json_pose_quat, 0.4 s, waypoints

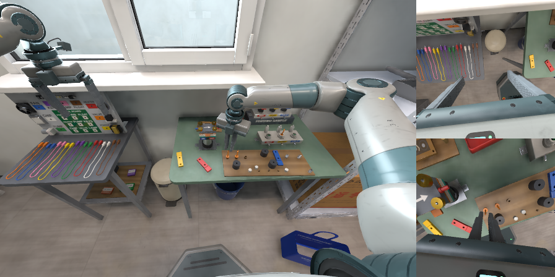R 559 -162 93, 0 0 -100, -59 -81 0, 16. L 626 395 292, 0 0 -100, 0 -100 0, 128. Base. Camera 137 -9 591, 70 -9 -71, -12 -99 0
{"right": {"position": [0.559, -0.162, 0.093], "rotation": [0.001, -0.951, 0.309, 0.001], "gripper": 0.016}, "left": {"position": [0.626, 0.395, 0.292], "rotation": [0.000, -1.000, 0.000, 0.001], "gripper": 0.128}, "base": [0.000, 0.000, 0.000]}

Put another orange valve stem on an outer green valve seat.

{"right": {"position": [0.559, -0.162, 0.060]}}
